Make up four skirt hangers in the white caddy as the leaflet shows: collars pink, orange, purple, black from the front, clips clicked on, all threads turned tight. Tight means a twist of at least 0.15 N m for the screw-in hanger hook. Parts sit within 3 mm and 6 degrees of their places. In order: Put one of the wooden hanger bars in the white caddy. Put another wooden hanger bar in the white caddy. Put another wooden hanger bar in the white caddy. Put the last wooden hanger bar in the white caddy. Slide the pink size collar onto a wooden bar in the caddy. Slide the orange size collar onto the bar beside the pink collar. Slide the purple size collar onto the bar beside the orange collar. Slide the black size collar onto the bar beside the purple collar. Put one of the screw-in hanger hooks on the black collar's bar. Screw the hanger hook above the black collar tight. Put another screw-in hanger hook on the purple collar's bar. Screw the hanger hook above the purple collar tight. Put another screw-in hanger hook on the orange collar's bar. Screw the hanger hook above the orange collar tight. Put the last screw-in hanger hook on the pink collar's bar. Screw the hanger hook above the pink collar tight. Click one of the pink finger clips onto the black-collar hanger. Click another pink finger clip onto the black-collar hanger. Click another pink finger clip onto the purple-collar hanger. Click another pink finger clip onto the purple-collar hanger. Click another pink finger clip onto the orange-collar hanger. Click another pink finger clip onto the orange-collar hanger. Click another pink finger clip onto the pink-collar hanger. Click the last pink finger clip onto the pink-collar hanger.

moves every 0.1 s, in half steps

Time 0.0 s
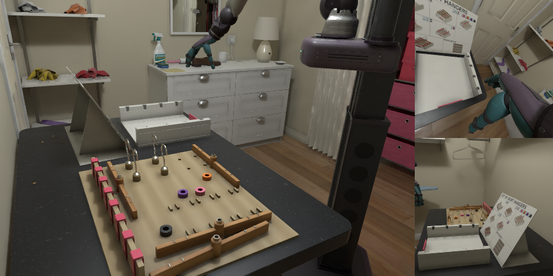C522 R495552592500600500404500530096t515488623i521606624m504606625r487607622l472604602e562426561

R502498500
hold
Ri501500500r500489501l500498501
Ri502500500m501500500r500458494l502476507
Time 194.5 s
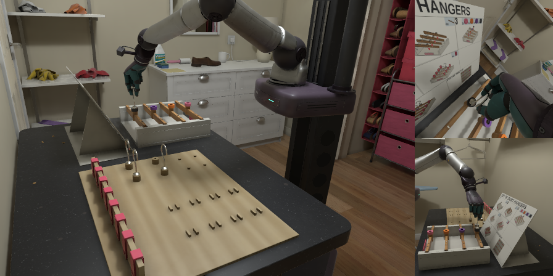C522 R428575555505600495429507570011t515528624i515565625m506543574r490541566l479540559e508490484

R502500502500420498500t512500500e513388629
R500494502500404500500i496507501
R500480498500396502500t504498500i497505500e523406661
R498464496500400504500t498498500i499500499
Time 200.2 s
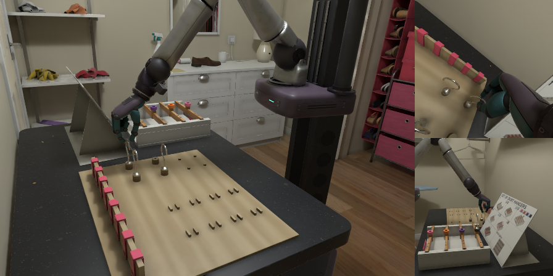C522 R440591471500600500412500453003t515534624i516560625m506543574r490541566l479540559e514469502

Rt500504500i501495500
Rt500504500i501495500
Rt500504500i500495500
Rt500504500i500495500
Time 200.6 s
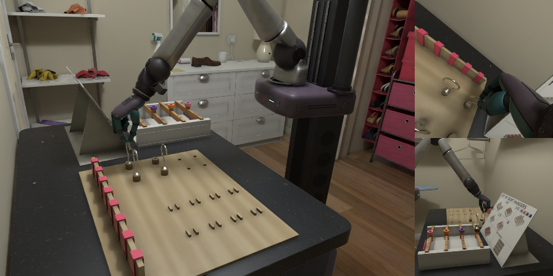C522 R440591471500600500412500453000t515538624i516555626m506543574r490541566l479540559e514469502

Ri500497500
Rt500504499i501495498
Rt501508497i502491496m500500497r500500497l500500498
Rt501509496i502491496
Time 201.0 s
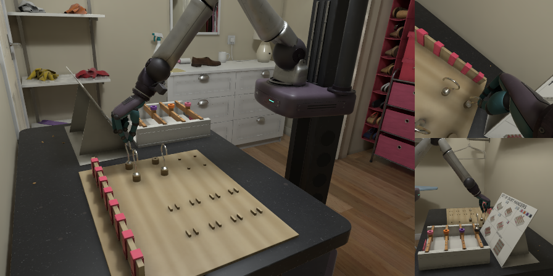C522 R440591471500600500412500453000t515539624i517553625m506543572r490541564l479540558e514469502

Rt501510497i502490497m500500497r500500497l500500497
R502498502m500500497r500500497
Rt501507498i501492497m500500497l501501498
Rt501505499i500494498m500500497r500500497l500501498
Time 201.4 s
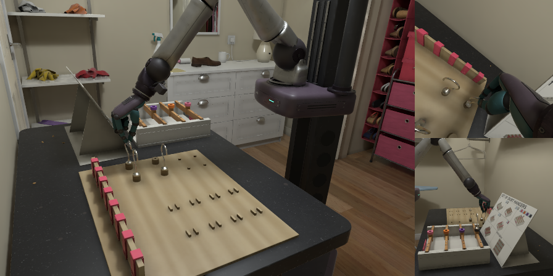C522 R440591471500600500412500453000t515539624i517553626m506543569r490540561l479540555e514469502

Rt501504499i500496499m500500497r500501498l500500498
Rl500500499
Rm500501500r499499501
Rr499499501
hold
Rr500499500
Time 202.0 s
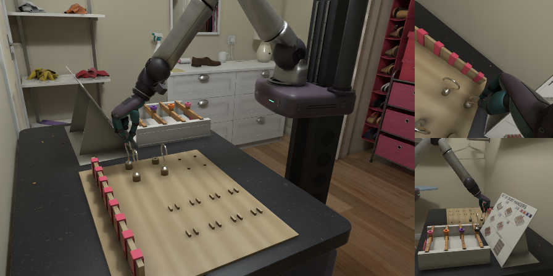C522 R440591471500600500412500453000t515539625i517554626m506544567r490539560l479540554e514469502

hold
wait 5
R502494502
R502488502
R502482502
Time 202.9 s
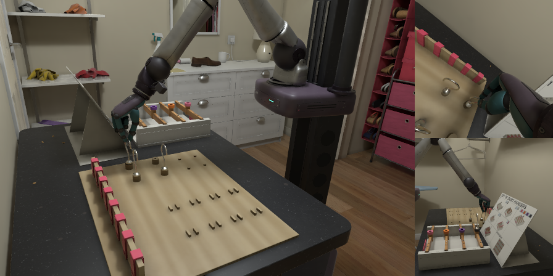C522 R440590471500600500412500453000t515539625i517554626m506544567r490539560l479540554e515469502

R502478502
R502476502
R502474502
R502468504
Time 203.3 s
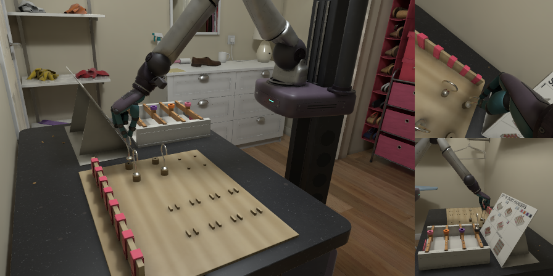C522 R440587471500600500412500453000t515539625i517554626m506544567r490539560l479540554e518467500

R501458510
R504448536500494500500
R506444570500486500500
R510444612500472500500
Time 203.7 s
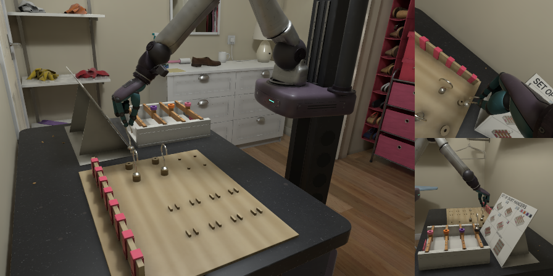C522 R441578478500600500414500449000t515539625i517554626m506544567r490539560l479540554e522463500

R512446642500458500500
R513448660498446500500e497480592
R515450665498436500500e489492587
R515452667500430500500
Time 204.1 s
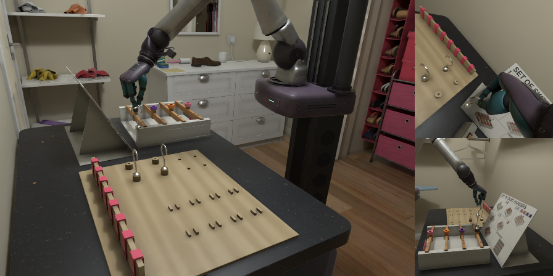C522 R442570504499600500434499425000t515539625i517554626m506544567r490539560l479540554e523459516

R515454669500426500500
R515456669500424498500
R513458672500426498500
R515464671500430498500e454548581
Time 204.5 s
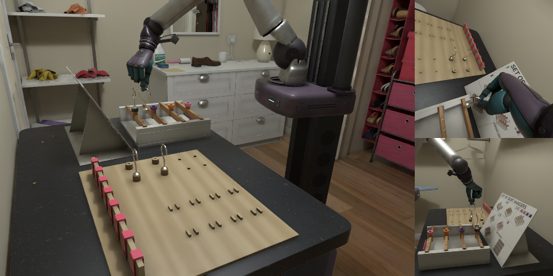C522 R444562532499600500471500404000t515539625i517554626m506544567r490539560l479540554e518462530

R515470669500436498500e454554581
R515480659500446498500e458558578
R512494642500458500500e464558574
R510514606
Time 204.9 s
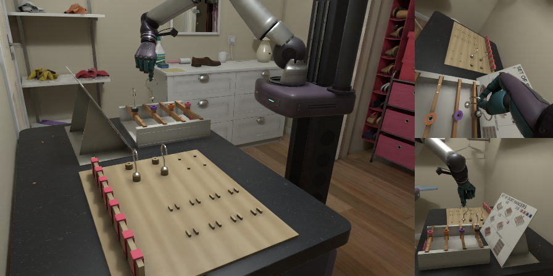C522 R446560558499600500501500400000t515539625i517554626m506544567r490539560l479540554e511470543

R508530566500488500500
R506526532
hold
R502502502
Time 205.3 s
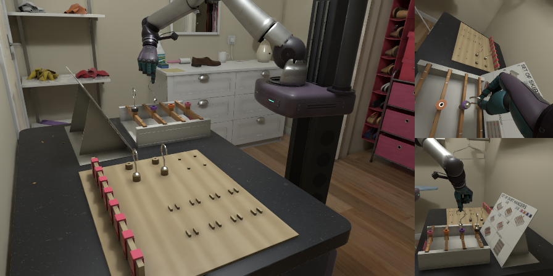C522 R446563564500600500504500400000t515539625i517554626m506544567r490539560l479540554e508475548

hold
hold
hold
hold
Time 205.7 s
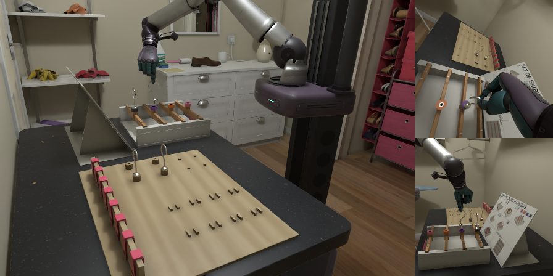C522 R446564564500600500504500400000t515539625i517554626m506544567r490539560l479540554e508475548

R502500496
hold
R502498496
hold
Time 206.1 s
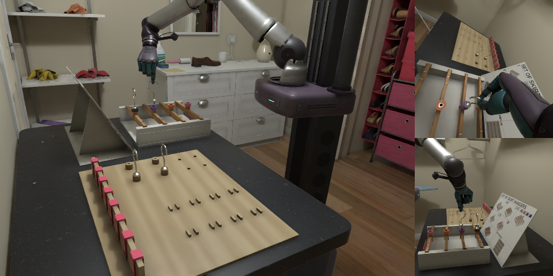C522 R446564564500600500504500400000t515539625i517554626m506544567r490539560l479540554e508475548

hold
hold
hold
hold
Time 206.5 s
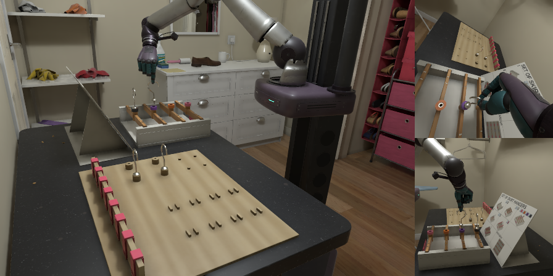C522 R446564564500600500504500400000t515539625i517554626m506544567r490539560l479540554e508475548

R502504496
R501508490500498500500
R501514490
R502514494
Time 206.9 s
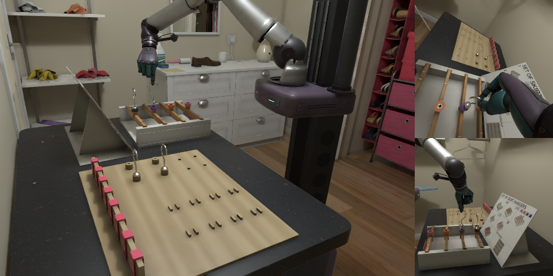C522 R446565562500600500505500400000t515539625i517554626m506544567r490539560l479540554e508476547

R502514498
R502512500
R502510500
R502508500
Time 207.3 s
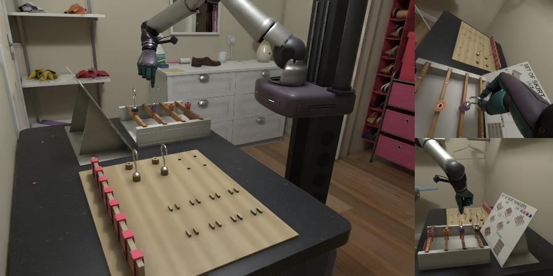C522 R446567562500600500505500400000t515539625i517554626m506544567r490539560l479540554e507477548

R502508500
R502508500
R502506500r500499501
hold
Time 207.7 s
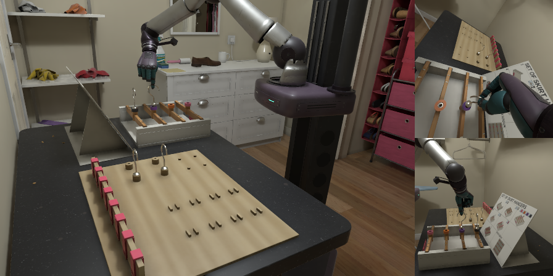C522 R446569562500600500505500400000t515540624i517552626m506544567r490539561l479540554e507477548

hold
Rr500499501
hold
Rr500499501
Rr500499501
hold
Rr500499501
Rr500499501
hold
Rr500499501
Rr500499501
hold
Rr500499501
R502492500r500499501
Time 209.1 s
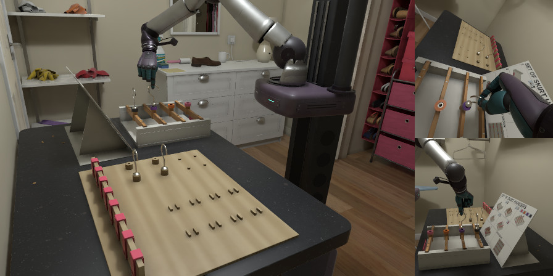C522 R446569562500600500505500400000t516540624i517552626m506544567r490534565l479540554e507477548

R502488500
R502482500r500499501
R504482500
R504482498r500499501
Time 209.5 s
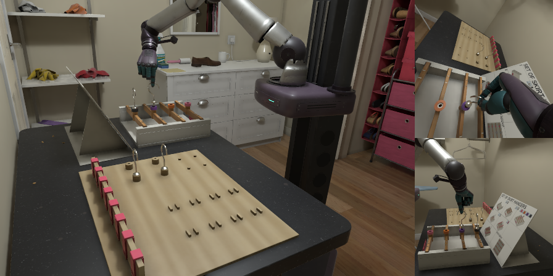C522 R446567563500600500505500400000t516540624i517552626m506544567r490533566l479540554e507476548

R504482498
R502482498r500500501
R502484500
R502488500
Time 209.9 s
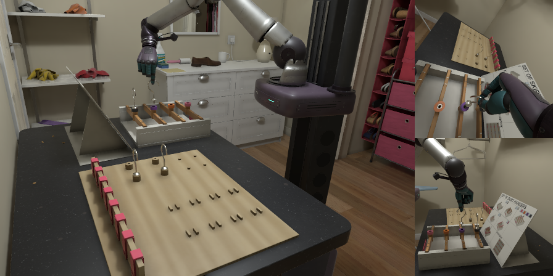C522 R446564562500600500505500400000t516540624i517552626m506544567r490533567l479540554e508475548

hold
hold
hold
hold
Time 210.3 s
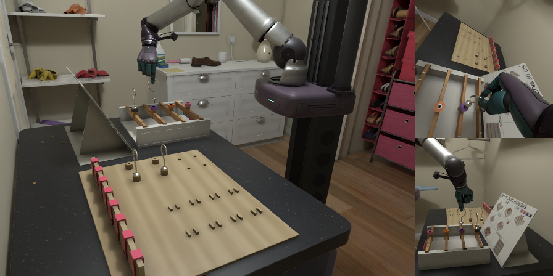C522 R446564562500600500505500400000t516540624i517552626m506544567r490533567l479540554e509475548

hold
hold
R502498500
hold
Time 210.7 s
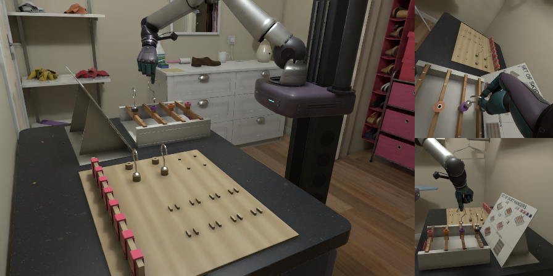C522 R446564562500600500505500400000t516540624i517552626m506544567r490533567l479540554e509475548

hold
hold
hold
R500504500
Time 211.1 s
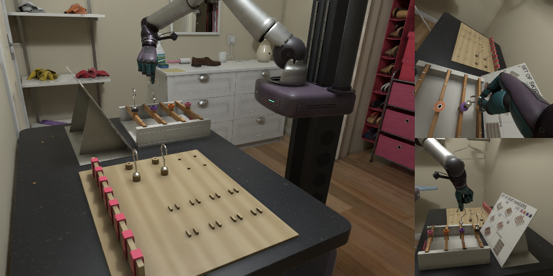C522 R446564562500600500505500400000t516540624i517552626m506544567r490533567l479540554e509475548

R498508502
R496514504
R496514506500498500500
R498516504
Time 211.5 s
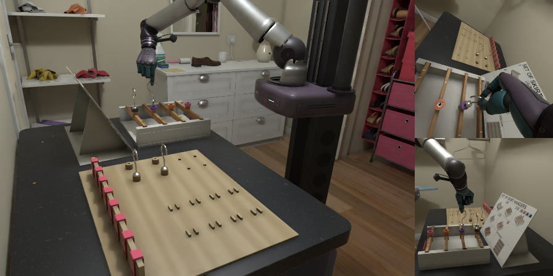C522 R445566563500600500506500400000t516540624i517552626m506544567r490533567l479540554e507477548

R500516502
R502512500
R502510500
R502506498
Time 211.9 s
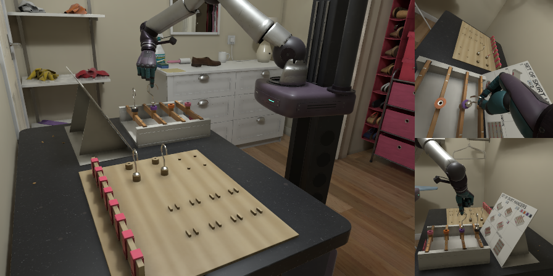C522 R445568564500600500506500400000t516540624i517552626m506544567r490533567l479540554e507478549

hold
hold
R504500498
hold
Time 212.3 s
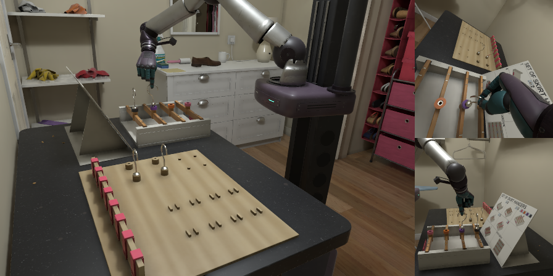C522 R445569563500600500506500400000t516540624i517552626m506544567r490533567l479540554e506478549

R504500500
R504502500
R502504500
R502506500
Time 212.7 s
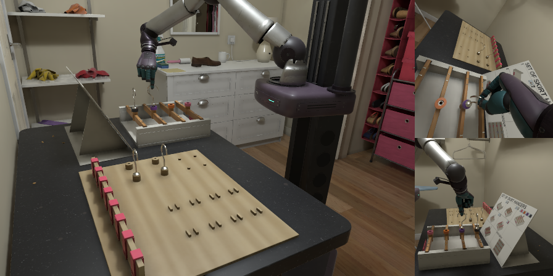C522 R445569563500600500506500400000t516540624i517552626m506544567r490533567l479540554e506478549

R502506500
R502504500
hold
hold
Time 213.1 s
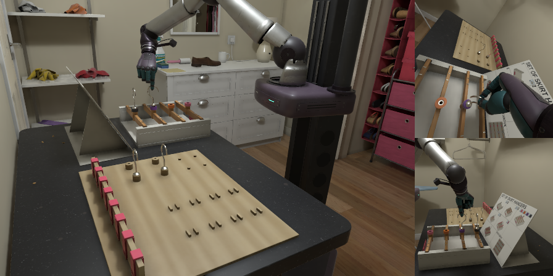C522 R445570563500600500506500400000t516540624i517552626m506544567r490533567l479540554e506479549

hold
Rt500494500i499506500m500500506r500507499l500499505
Rt500488500i498513500
Rm500500505
hold
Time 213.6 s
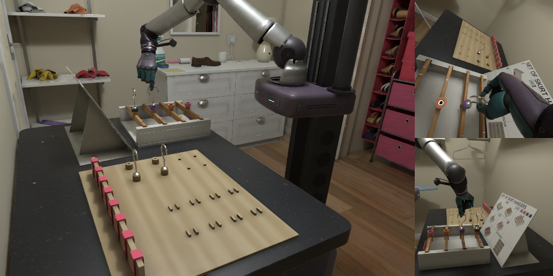C522 R445570563500600500506500400009t515530624i515563626m506544573r490540566l479539559e506479549

Rm500499501
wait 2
R502500498504504500500
R502502498510508499500e499490478
R504506498520512499500
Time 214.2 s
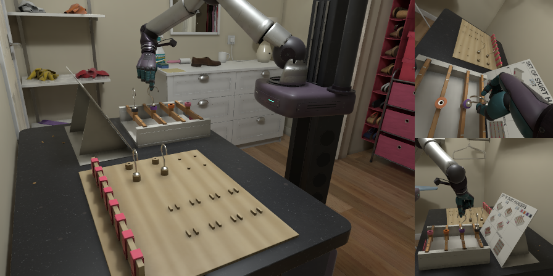C522 R445571563500600502504502400011t516528624i515565626m506544574r490540566l479539559e506478548

R504508498528518499500
R504512496536524496500
R504514496542528496500
R504516496544530496500
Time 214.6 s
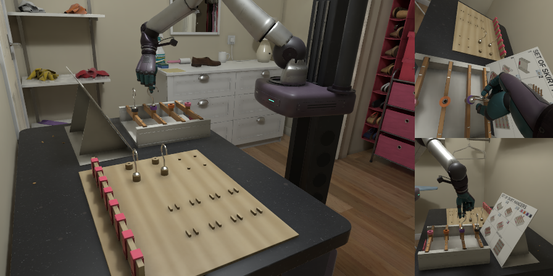C522 R446573564503598520492520402011t516528624i515565626m506544574r490540566l479539559e507474539

R504514498542532496500
R502508498530546496500
R500502500516566497500
R500500502506596500500e502496462
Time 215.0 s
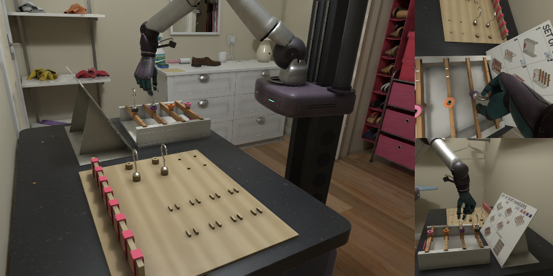C522 R446574564514592536469539413011t516528624i515565626m506544574r490540566l479539559e508471530

R500500504502622500500
R498498504500638500500
R498498504500644500500
R500498504500644502500e498508434
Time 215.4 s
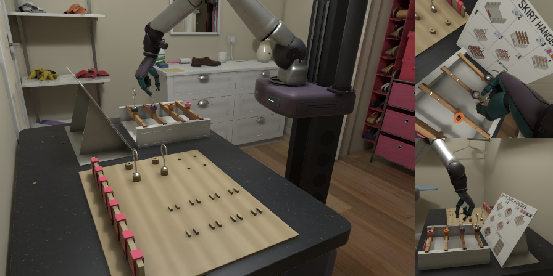C522 R447575564535592518419540457011t515528624i515565626m506544574r490540566l479539559e508471523

R500498506502644500500t500501500
R502498506502644500500
R502498506502646500500e487538413
R504498506502646502500
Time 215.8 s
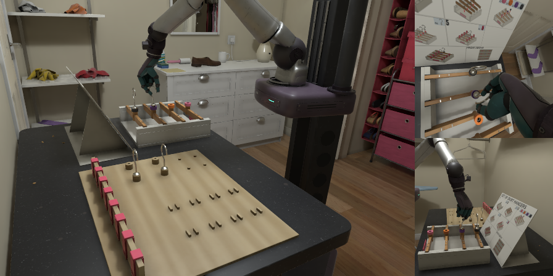C522 R447575563537592486414540533010t515528624i515564626m506543574r490540566l479539559e507474510

R504498506502646500500e481564411
R504498504500646500500
R504498504500642500500i499501499
R504498502502626500500e481568447
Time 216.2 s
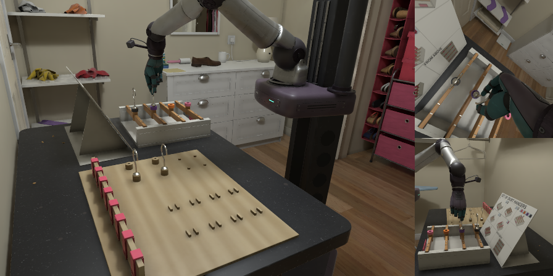C522 R446574563514592463468540586010t515528624i515564625m506543574r490540566l479539559e505485496

R504500502502598500500
R502500502500536500500i499502500
R500498502500474500500t501504499i500499500
R498484502500414500500t501509498i501494499m500500498r500501498l500500499e514454529
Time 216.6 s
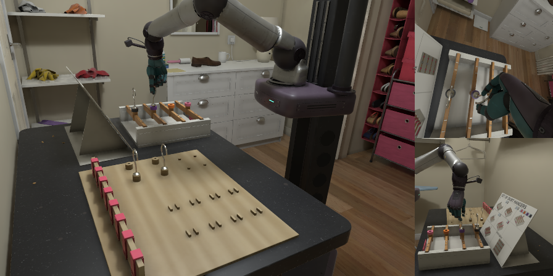C522 R446574563501592461497539592010t515529624i515565625m506543574r490540566l479539559e503489493

R498470500500376500500t501513496i502489497m500500497r500500497l500500497e523432547
R498458498500356500500t501511497i502489497m500500497e529418563
R498456498500350500500t499492502i499506502m500500502r500500502l500500502e532416576
R498454496500348500500m500500502r500500502l500499502e532424582
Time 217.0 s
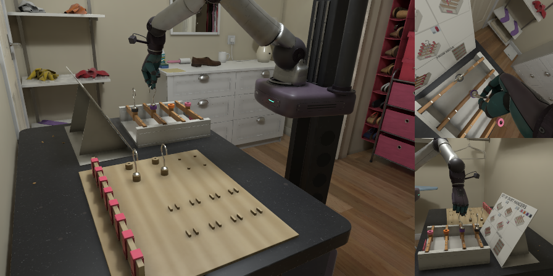C522 R447569563528592472435540564000t516539622i517557623m507543572r490540564l479539557e508477502

R498454496500348502500i498510503m500500502l500500502e531436584
R500462496500348502500t500496501i499504501m500500501l500500501e524452581
R502472496500346502500i499501500e516468577
R504486496500346502500i500499499e508482572
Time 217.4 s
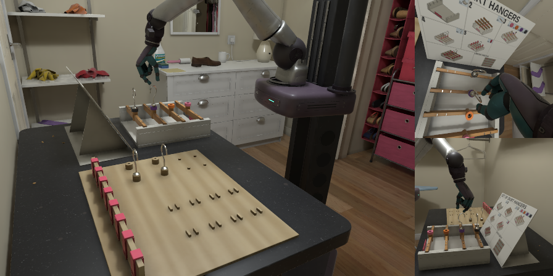C522 R447563564539592505409540490011t515529624i515566626m507543574r490540566l479539559e512468516

R504492496498348500500e501492564
R506496496498348500500e495500556
R506500498498348500500
R506512500498348500500
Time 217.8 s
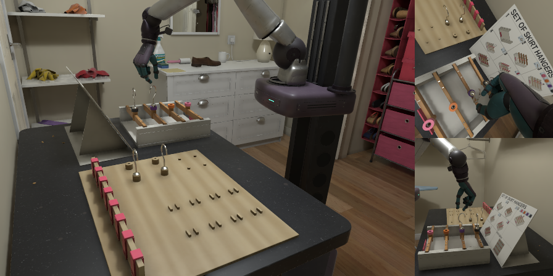C522 R446562564521592533451540422010t515529625i515564625m507544574r490540566l478539560e512467525

R506528500498352500500e484520533
R506546500498368500500e479526523
R506558500498398500500e477528515
R504556502500460500500i500502501
